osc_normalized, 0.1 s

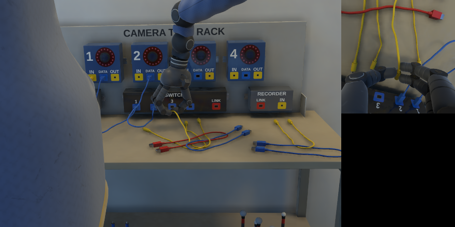R 873 -357 860, 7 19 -98, -32 93 16, 3, tips 0 -14 158, 15 10 159, -15 12 160. Camera -500 -284 1294, 95 -5 -30, -6 -100 -3

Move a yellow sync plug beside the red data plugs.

[-0.153, 0.022, 0.045, -0.012, -0.005, 0.182, 1.00, 0.000, 0.000, 0.000, 0.000, 0.000, 0.000, 0.000, 0.000, 0.000]
